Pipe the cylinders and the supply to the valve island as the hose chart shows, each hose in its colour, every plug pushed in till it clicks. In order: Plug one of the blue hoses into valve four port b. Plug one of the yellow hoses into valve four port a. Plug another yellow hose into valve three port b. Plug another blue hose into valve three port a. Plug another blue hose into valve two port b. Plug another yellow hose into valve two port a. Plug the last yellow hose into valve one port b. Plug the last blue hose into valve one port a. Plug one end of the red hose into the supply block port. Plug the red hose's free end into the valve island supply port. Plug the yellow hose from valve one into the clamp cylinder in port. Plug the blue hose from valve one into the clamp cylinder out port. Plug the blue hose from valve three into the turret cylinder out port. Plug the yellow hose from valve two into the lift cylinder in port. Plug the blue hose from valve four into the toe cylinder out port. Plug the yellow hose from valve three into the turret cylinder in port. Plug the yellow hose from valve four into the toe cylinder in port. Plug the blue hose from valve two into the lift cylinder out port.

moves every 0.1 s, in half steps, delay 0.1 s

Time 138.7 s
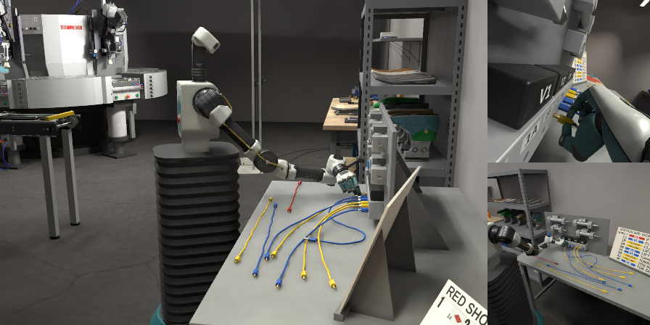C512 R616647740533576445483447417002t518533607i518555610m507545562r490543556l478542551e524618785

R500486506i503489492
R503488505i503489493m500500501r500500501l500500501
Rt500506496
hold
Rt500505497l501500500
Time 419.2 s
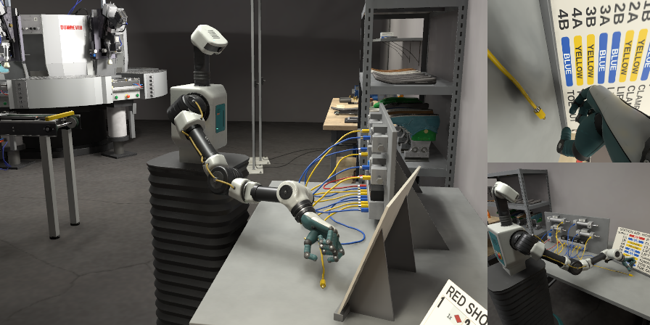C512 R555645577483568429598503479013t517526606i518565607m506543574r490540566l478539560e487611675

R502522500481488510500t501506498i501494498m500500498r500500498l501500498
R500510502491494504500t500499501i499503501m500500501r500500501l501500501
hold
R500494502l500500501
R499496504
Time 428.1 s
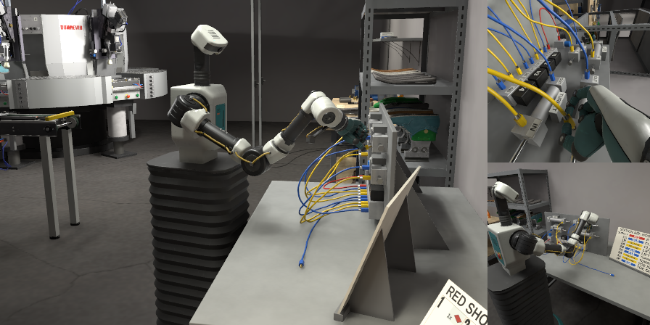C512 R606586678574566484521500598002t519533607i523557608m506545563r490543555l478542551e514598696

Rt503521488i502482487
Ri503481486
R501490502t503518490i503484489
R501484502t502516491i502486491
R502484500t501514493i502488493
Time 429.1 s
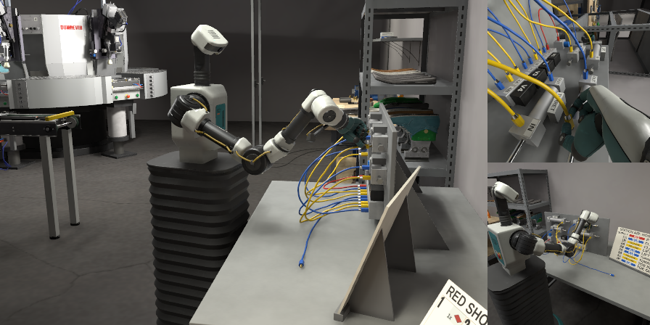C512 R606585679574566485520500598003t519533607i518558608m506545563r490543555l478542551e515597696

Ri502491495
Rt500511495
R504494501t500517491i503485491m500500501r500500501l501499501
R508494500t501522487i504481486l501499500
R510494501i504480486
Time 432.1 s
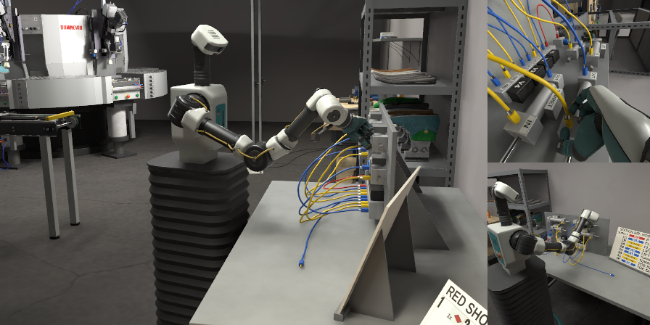C512 R610585678574566485520500598016t518524607i517567608m506543568r490543559l478541554e517594696

R485484502500504500500m500500505r501498506l500500503
R470472503500510500500i500499500r500499505
R457466497498514501500r500500502l500500502
R449466491498516501500l501499502
R439470480498520500500
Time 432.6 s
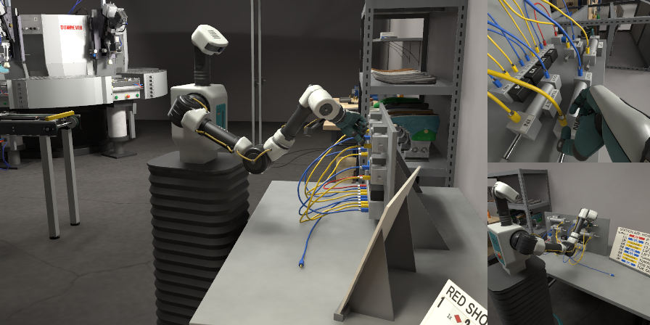C512 R604580677572566479528501596013t518527606i517567608m506543574r490540566l478540558e515596696

R430478468500526500500
R421486455498530501500
R417494446498536501500
R420506442498538501500
R426516442498538501500
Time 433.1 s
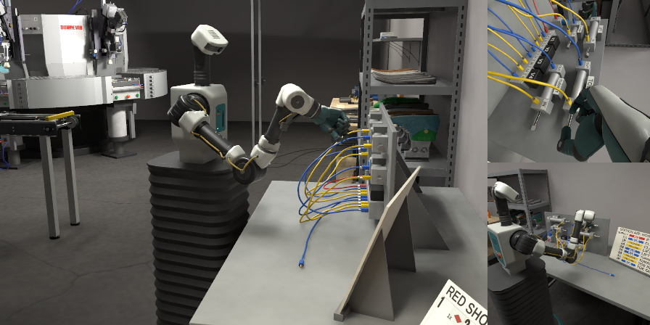C512 R584576665564565459552502585013t518527606i517567608m506543574r490540566l479539559e507604690

R434526442498538501500
R440532444498540501500
R446540445498540501500
R450546446498538501500
R456550447498538501500
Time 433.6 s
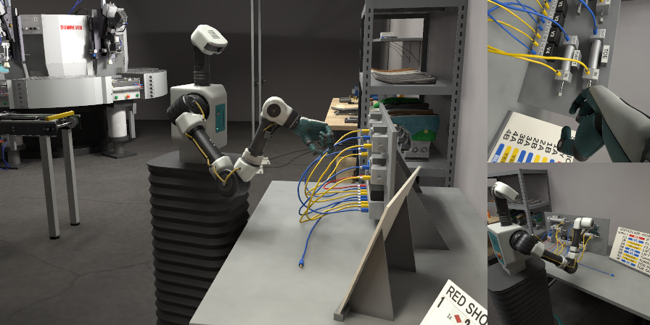C512 R566587647543565437580504559013t518527606i517566608m506543574r490540566l479539559e489617684

R459554448496540501500
R463558449496540501500
R465564452498540501500
R467570450498540501500
R471574451496538501500
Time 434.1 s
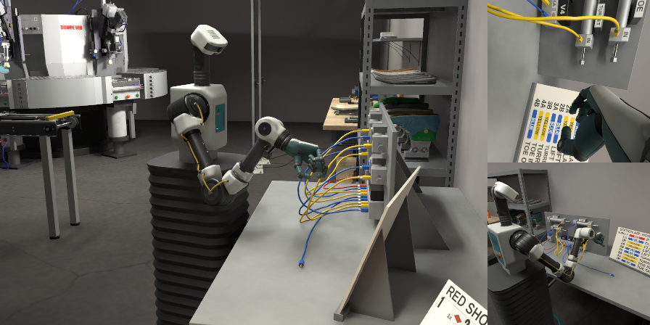C512 R555604632517564425596505527013t518527606i517566608m506543574r490540566l479539559e478625687

R473580452496538501500
R473584452496538501500
R475590452498536501500
R478592455498534501500
R481594460498530500500
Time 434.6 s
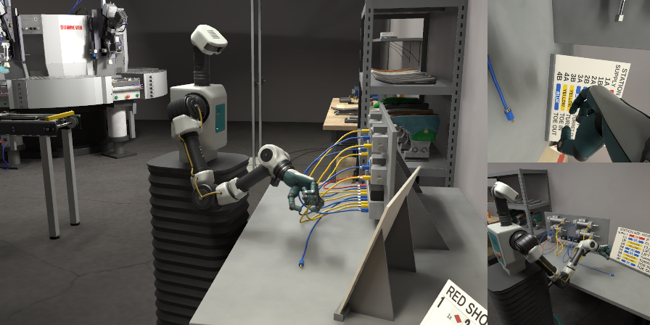C512 R547626618491562422600507494013t518527606i517566608m506543574r490540566l479539559e470631692

R485596463498524500500
R488590472
R492576483498504500500
R495546495
R498514500
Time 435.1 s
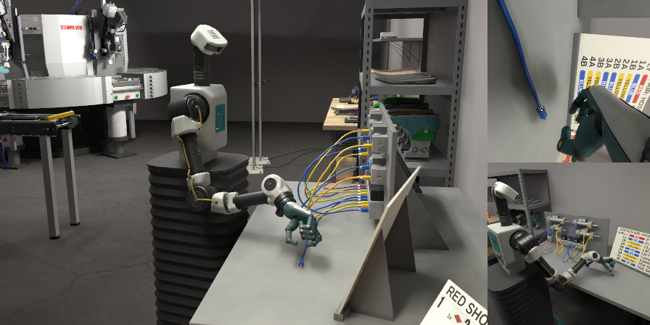C512 R544648611482562423598506483013t518527606i517566608m506543574r490540566l479539559e466633694

hold
hold
R500516502
R498538501
R495548503
R497542503
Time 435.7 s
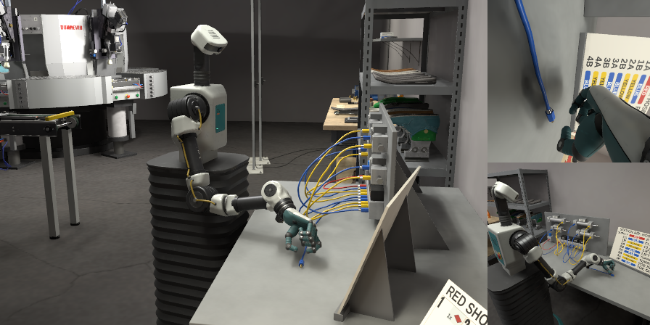C512 R544653611483562423598506483013t518527606i517566608m506543574r490540566l479539559e465633696

R500534502
R500524502
R500512502
hold
R499500504
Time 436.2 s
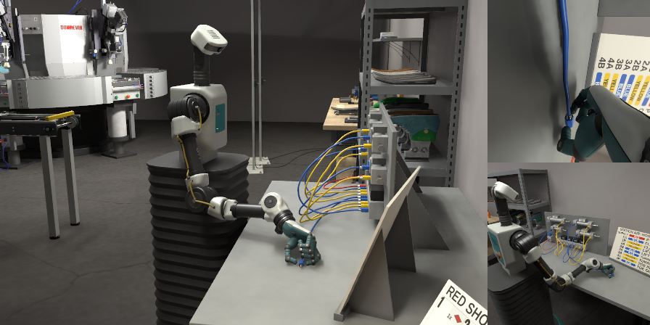C512 R544660611483561423598506483013t518527606i517566607m506543574r490540566l479539559e465634697

hold
Rt500505500i501495500
hold
hold
Rt500502500i500495500
Ri500495500
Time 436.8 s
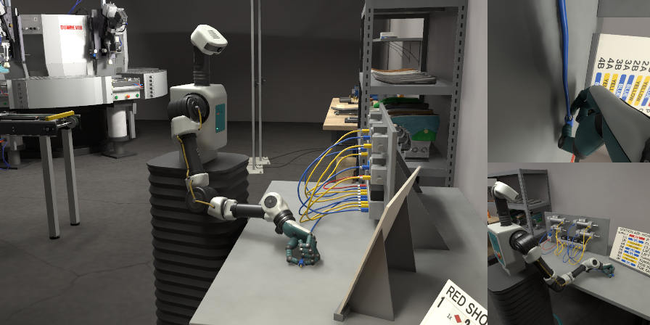C512 R544660611483562423598506483007t518531606i518563608m506543574r490540566l479539559e465634697

Rt500502500
Rt500502498i500497498
Rt501510494i502490494m500500498r500501498l500500498
Rt502517489i503484489m500500497r500500497
R498500501t503519489i504482489m500500497l501500497
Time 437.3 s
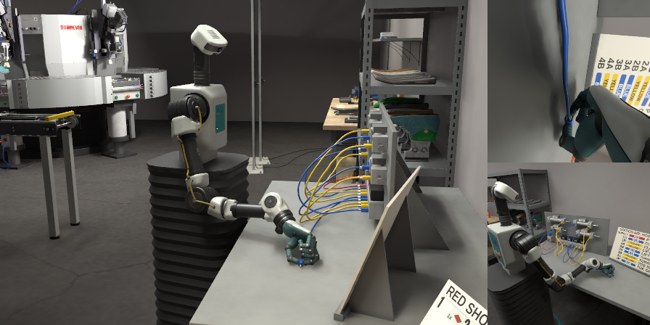C512 R544660611483562423598506483004t517533606i518560607m507543573r490540565l479539559e465634697

Rt502520489i503481489m500500497r500500497
Rm500500497r500500497l501501498
Rm500500497l500500498
Rt502520487m500500497r499500497l500500498
hold
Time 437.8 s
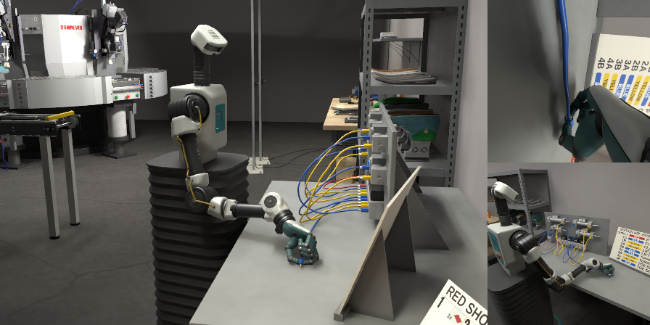C512 R544660611483562423598506483002t518534606i519558607m507543568r491540561l479540555e465634697

Rm500500497r500501497l500501498
hold
hold
R498496501m500501498r499501499l500501499
R498488501
R498480501
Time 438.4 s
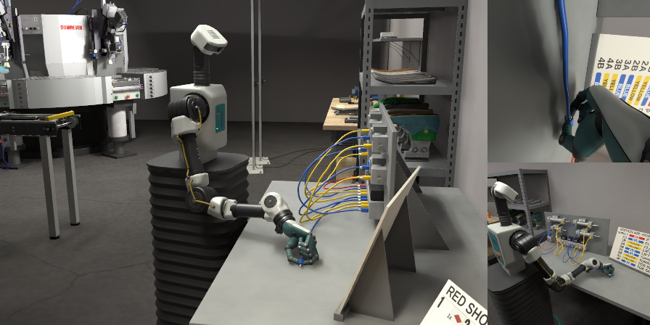C512 R544660611483562423598506483002t519534606i519558608m507544564r490541557l479541552e465634697

R500470502t501516490i502484490m500501499r500501499l500501499
R501460504500498500500t500512493i501488493m500501498r500501498l500501498
R500450506500496500500t500508495i501491495m500501499
R497444512500494500500t500509495r500502499
R493442519500492500500m500500501l500500501
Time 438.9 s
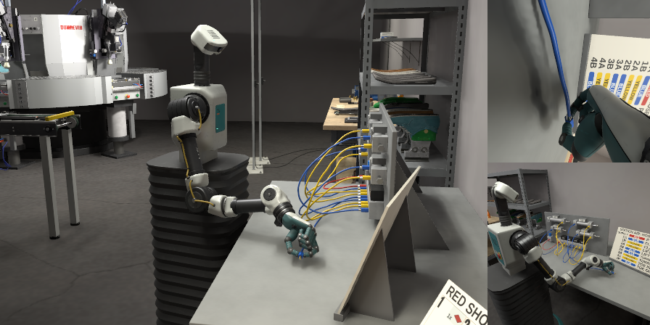C512 R544651612484562423599506485003t518534606i519558608m507545561r490542555l478542550e464633695

R482444537500488500500
R469452556502486500500
R447470569502482500500t501510495i501490495r500500501
R430488573502480500500t501512493i501488493
R414504571504478501500t502514492i502486492
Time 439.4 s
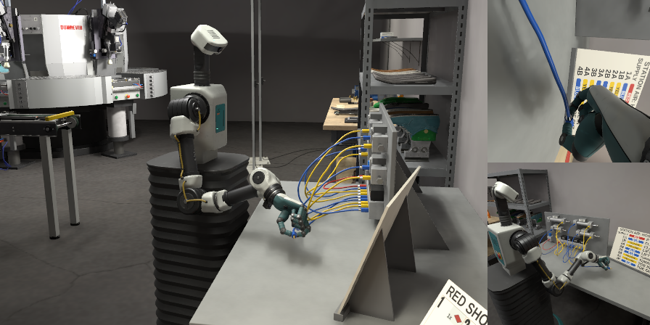C512 R538641622493562422600506496003t518534606i519558608m507545562r490544555l478542551e454635696

R410510568504478499500t501516490i503485490
R409514568504480499500t502518489i504483489
R413512567502482499500t502520487i504481487
R419510568502482500500
R430508565502486500500t502522487i504480487
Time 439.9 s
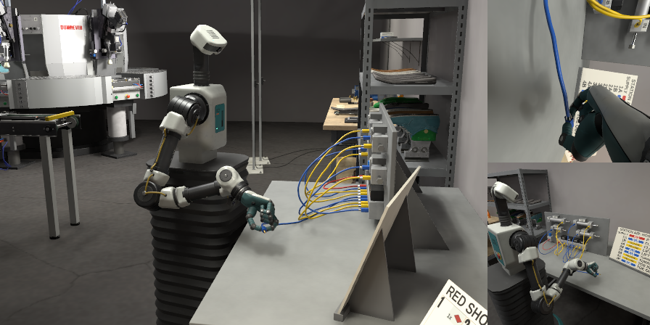C512 R513643641509564424598505517003t519534606i519558608m507545562r490544556l478542551e407621691

R459504541502492500500
hold
hold
Rt501518489i503483489r500500499
Rt500513492i502487492m500500499l500500499
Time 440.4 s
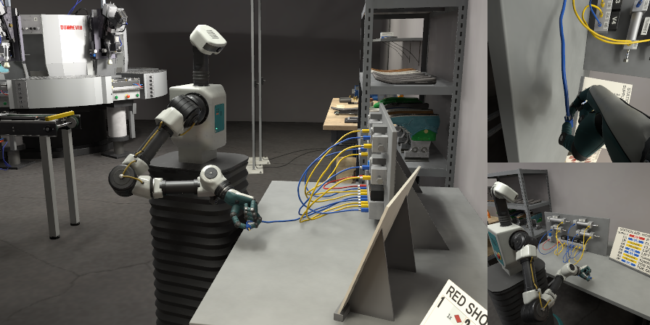C512 R506644648513565425597505522003t519534607i519558608m507545562r490544556l478542551e398613688

Rt500510494i502490494
R505498503
R507500504t500510495i499490494m500500501l501500500
hold
hold
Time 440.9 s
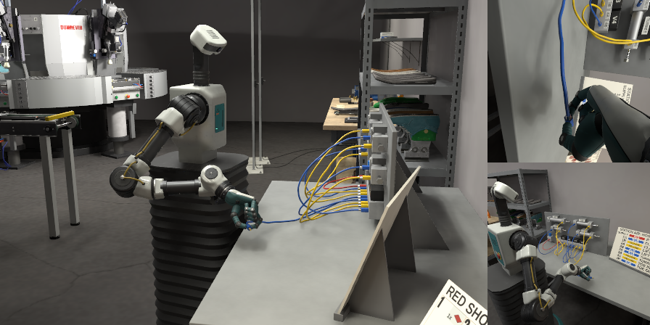C512 R506645648513565425597505522003t518534606i520558608m507545562r490543555l478542550e399615690

hold
hold
hold
B498504504
B494512511
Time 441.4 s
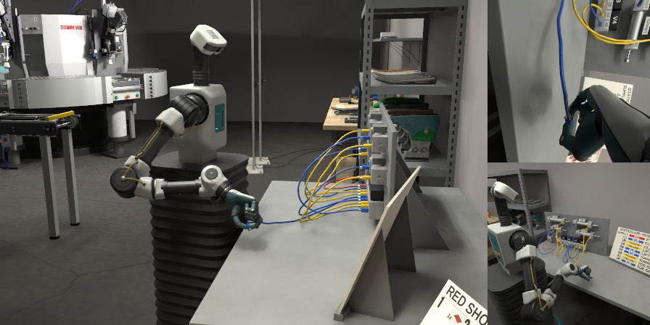C512 R506645648513565425597505522003t518534606i519558608m507545563r490543555l478542550e399615690

B490520518
B487527524
B483534529
B480540535
B477544539
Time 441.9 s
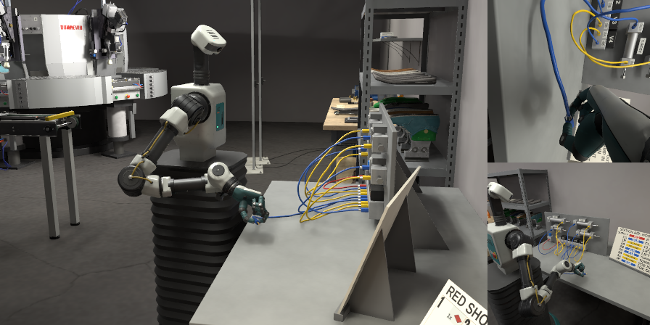C512 R514645664518565426596505529003t518534606i519558608m507545563r490543555l478542550e404615699

B475546542
B475548544
B474550545
B474550545
B475547542
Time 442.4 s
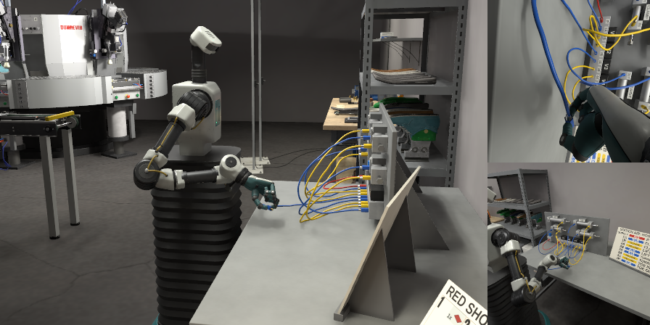C512 R528645707531565430589506545003t517534607i519558608m507545563r490543555l478542550e414615723

B477544540
Rt502510495 B479540537
B482535532
B485530526
B489522519
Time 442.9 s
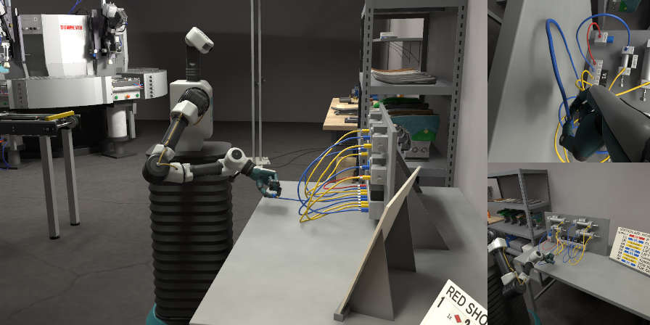C512 R533645741540564435582506557003t518534607i519558608m507545563r490543555l478542550e418614739

B492515513
B496507506
hold
hold
hold
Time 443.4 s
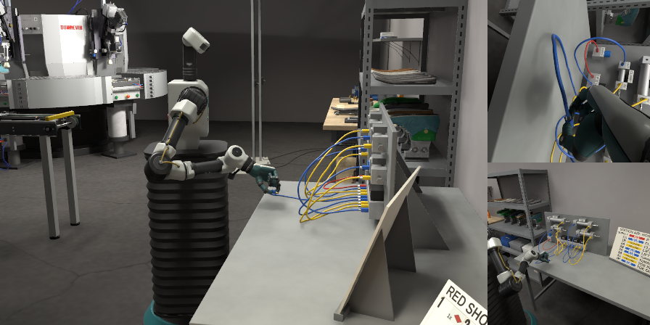C512 R533645749542565437580506559003t518534607i519558608m507545563r490543555l478542550e419614743

hold
hold
hold
hold
hold
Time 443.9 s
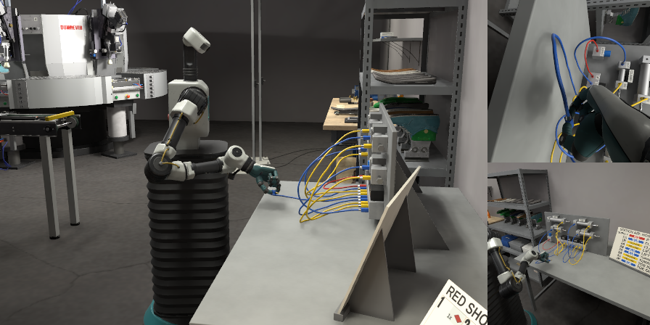C512 R533645749543565437580505559003t518534607i519558608m507545563r490543555l478542550e419615743

R524482519500496500500
R547462535500492500500
R560450546502490500500t502511495i502489493
R564448549502488500500t502510495i502490494
R569446553502484500500t502511495i501489493
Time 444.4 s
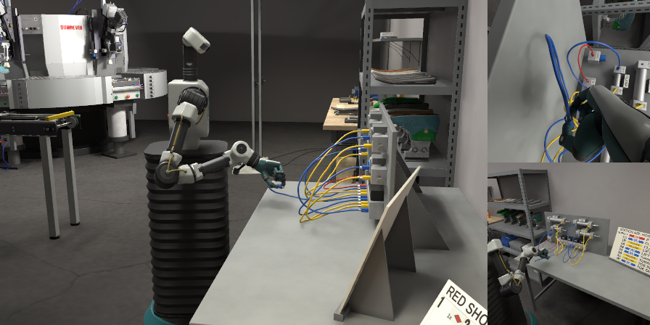C512 R541639754545565439578505563003t518534607i520558608m507545563r490543555l478542550e427627755

R573442554502480500500t502513493i501487491
R573442554501480502500t502516492i502485490
R574442552503480503500t501515492i503486492
R575440554504478501500t501516491i503486491
R574442552502478500500t501518490i504484490
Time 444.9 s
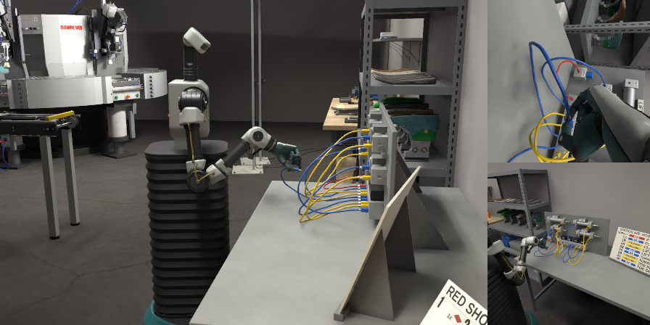C512 R562623769555567450565505576003t519533607i518558608m507545563r490543555l478542550e464637778

R574442552502478500500t502520488i504482488
R574442552504478501500t502522486i505480486
R574442552504478501500
R574442552504478501500
R576442550504478499500
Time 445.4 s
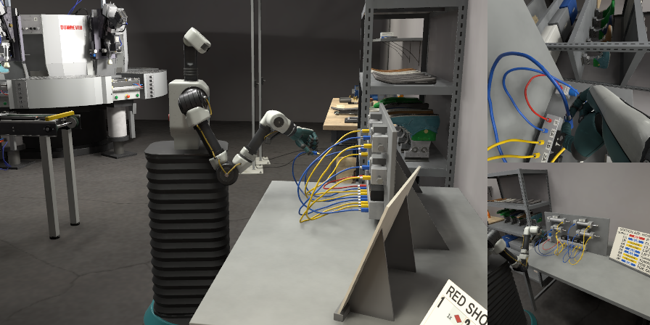C512 R580610781562568461550504587003t520533607i518558608m507545563r490543555l478542550e487631788

R576444550502478499500
R576446548502480500500
R578444549502480500500
R579446547502482499500
R580450543502484499500
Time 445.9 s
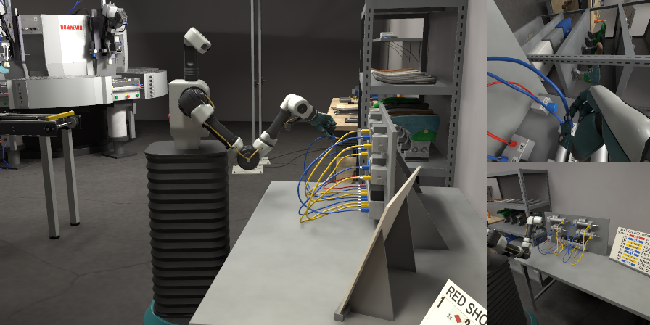C512 R603595796568569477530502595003t520533607i518558608m507545563r490543555l478542550e512611797

R579456539502486499500
R578462532502488499500
R571474522502492499500
R559486511
R534494504
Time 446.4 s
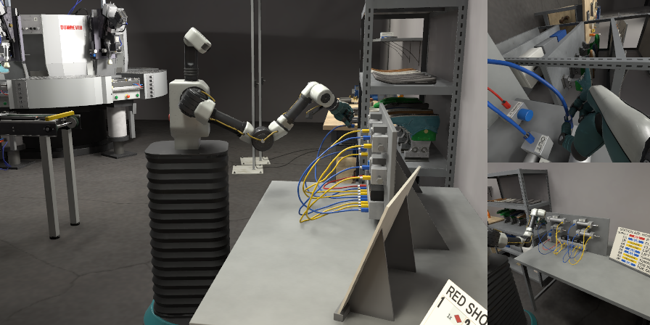C512 R624587804570570486520500598003t520533607i518558608m507545563r490543555l478542550e524593798

hold
hold
Rt500518489i504484489
Rt500514492i503487492m500500499
Rt499511494i502490494
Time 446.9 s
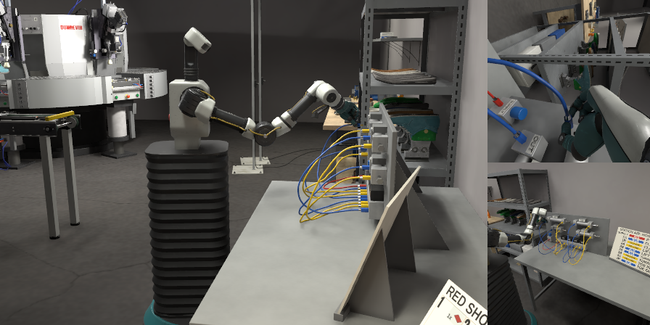C512 R626586804570570486520500598003t519533607i518558608m507545563r490543555l478542550e524592798

hold
R496496501
hold
hold
hold
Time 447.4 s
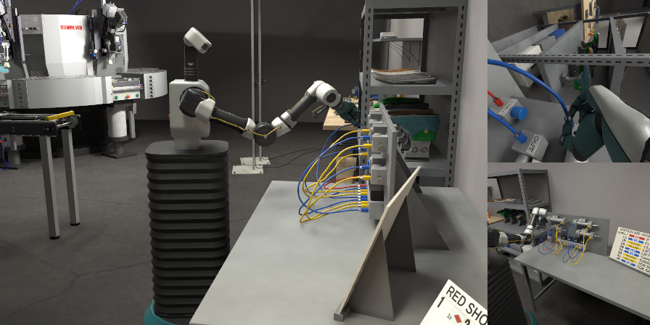C512 R626586804570569486520500598003t518533607i518558608m507545562r490543555l478542550e524592798

R508492500
R519486499498500501500
R521486499
R515492500
R508496500
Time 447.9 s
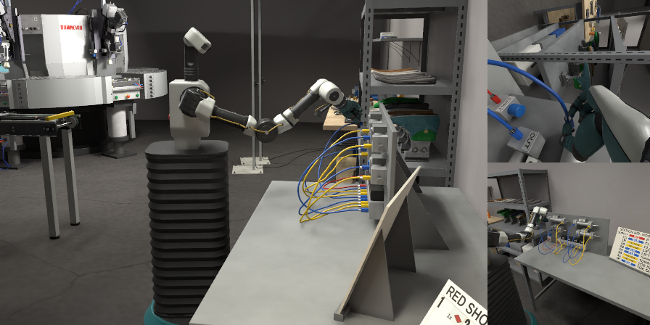C512 R630585804570570485520501598003t518533607i518558608m507545562r490543555l478542550e526588798

R506496500
R504496501500500498500
hold
Ri502489493m500500501
Rt502514493i503487492
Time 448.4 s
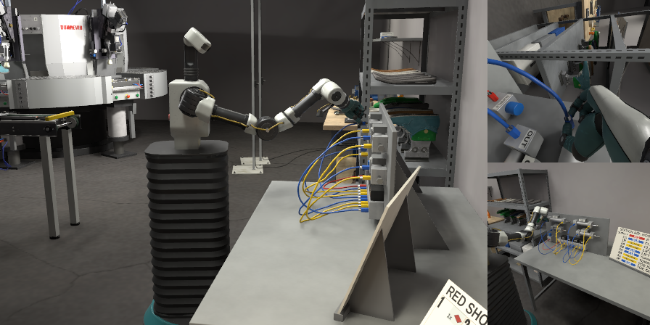C512 R632585803570569485520500598003t518533607i518558608m507545562r490543555l478542550e527586798

Rt502515492i503485491
R498496501i503486491
R498494501t501514493
Rt501510495i502490494
R500496502t500505498i500494497m500500499
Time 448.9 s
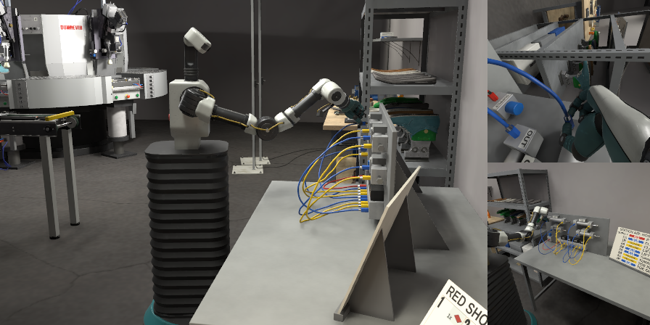C512 R632585803570569485520500598003t518533607i519558608m507545563r490543555l478542550e527586798

R500496502
hold
Rt501507497i501494496m500500501
Ri502493496
Rt501510495i502490494r500500501l500499501
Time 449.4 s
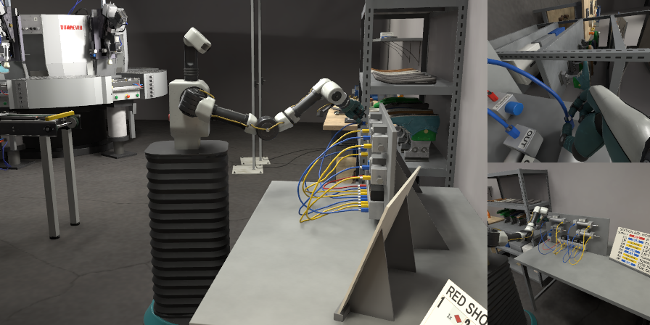C512 R632585803570570485520500598004t518533607i518558608m507545562r490543555l478542550e527586798

R500496500t502516492i503485491m500499501r500499502
R504496501t502522487i504480486r500499501
R506496500
R511496499
R513496497m500501499r499501499
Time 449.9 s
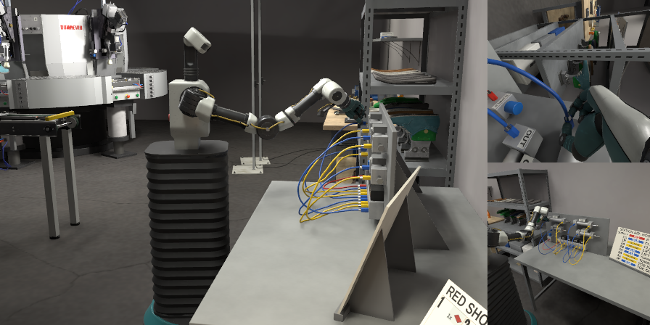C512 R632585803570570485520500598003t518533607i518558608m507545563r490543557l478541551e527585797

R513496497t502522487
R516496496
R517498496
R517496496
R516496496
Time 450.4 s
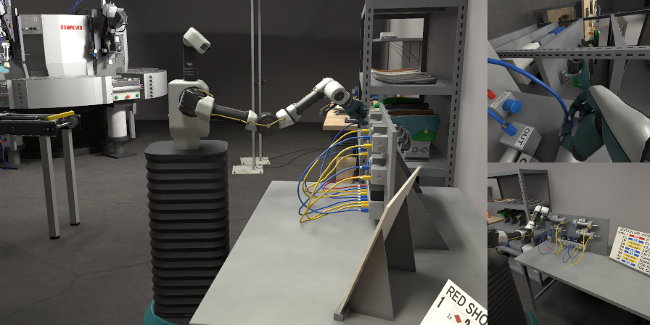C512 R635584803570570485520500598003t519533607i519558607m507545562r489543556l478541551e528581797

hold
R515498498
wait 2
R513498497
hold
R511498499
R504498501
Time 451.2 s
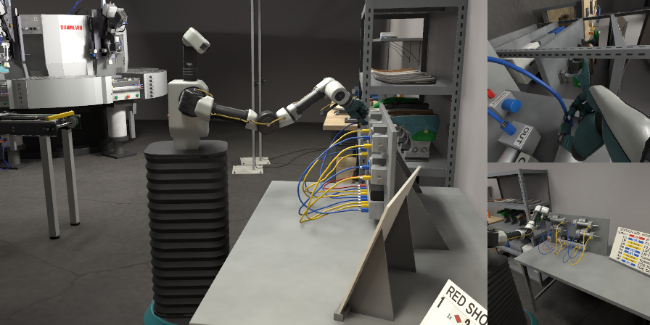C512 R635584803570570485520500598003t520533606i519558607m507545562r489543556l478541551e528580797

R495498503
R491496504
R491496504
R491496504t500520487i504481487
Rt500516491i503485491m500500499r500500499l500501499
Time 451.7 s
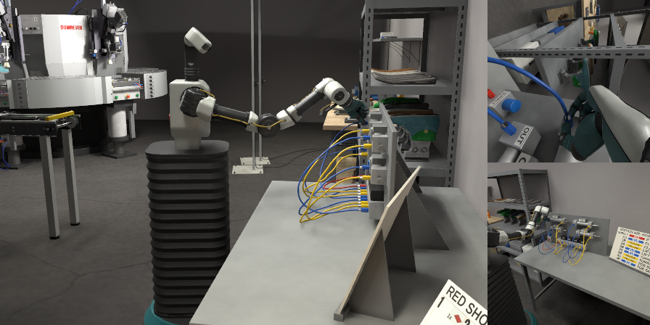C512 R635584803570569485520500598003t520534607i518558608m507545562r489543556l478541551e528583797

Rt500515491
R493496504t501517490i503484489l501500500
Rt501514492i503486491l501500500
R497496503t501505498i501495498
R501496502t501499500i500501500l499500500
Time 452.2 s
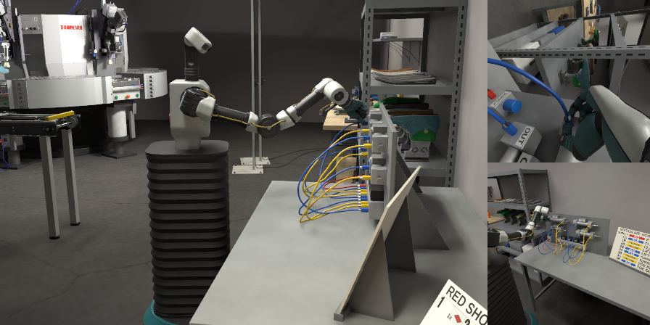C512 R634585803570570485520500598003t518534607i518558609m507545562r490543555l478542550e528583797

Rt501497500i500503500
Rt500495500i499505500
Rt499492500i499509499m500499505r500497503l501500501
Rt498495500i499506499m500498507r500498506l502497504
Rt499499499m500499506r500499504l501498504
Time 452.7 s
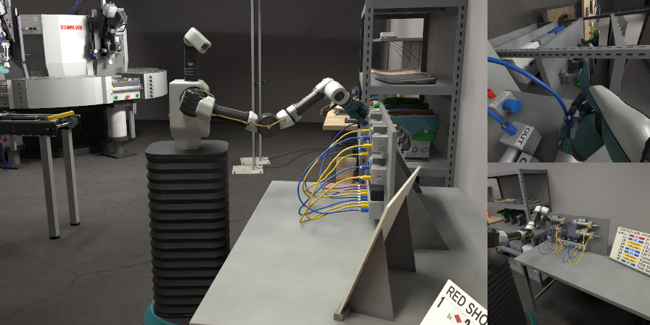C512 R635585803570570485520500598015t518526607i517567608m507544566r490541558l478541552e528582797

Rm500500506r500499506l501498506
R495494503m500500506
Ri500499500r500500504l501500504
R497494503r500500502
Rr500500502
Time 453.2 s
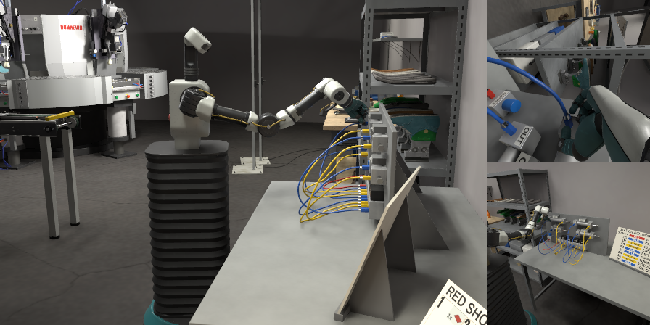C512 R635584803570569485520500598013t518527606i517567608m507544574r490540564l478539558e528582797

hold
hold
R484480504501504502500
R472460505505510503500
R470444505507514504500
R474438497509518506500
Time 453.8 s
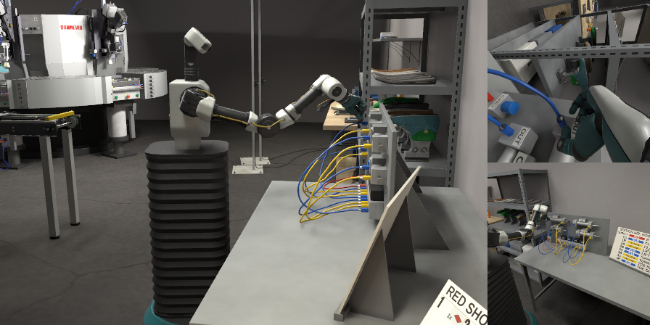C512 R631578803568571483526498596013t518527606i517566608m507544574r490540566l479539559e528583798

R487424486511524507500
R496416476514528510500
R488414466516532510500
R471420460516532510500
R450428462516532510500
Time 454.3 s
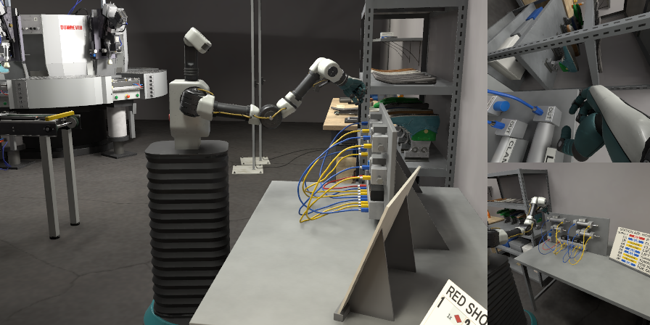C512 R626558795556579477550489586013t518527606i517566608m507544574r490540566l479539559e530571797

R434434469514530510500
R436438476512526509500
R451444481509518506500
R473464491505510503500
R490486498501504502500
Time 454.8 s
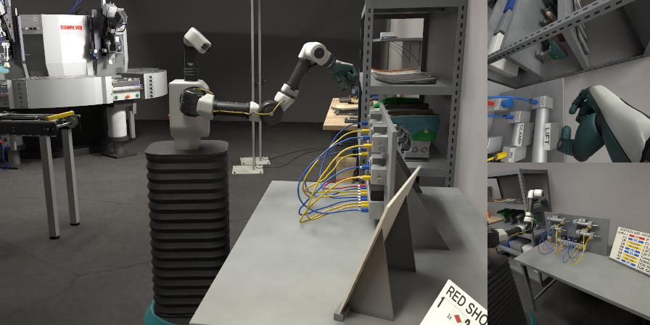C512 R613545789547585475567485573013t518527606i517566608m507544574r490540566l479539559e531568795

R498496501
hold
hold
hold
R501494488499498498500
R504492470497496497500
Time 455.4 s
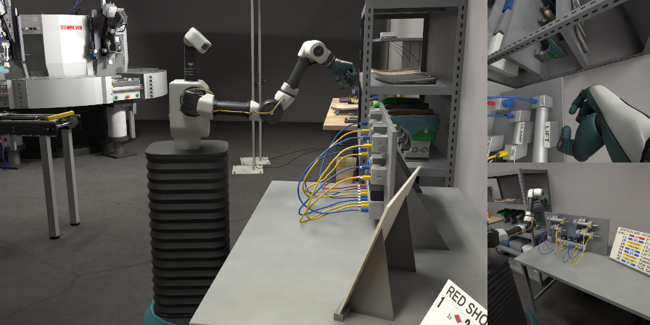C512 R613545788546585475567485573013t518527606i517566608m507544574r490540566l479539559e531567795

R506496454495494497500
R505502448495492495500
R506510437493490494500
R502518428492488492500
R496526418490484491500
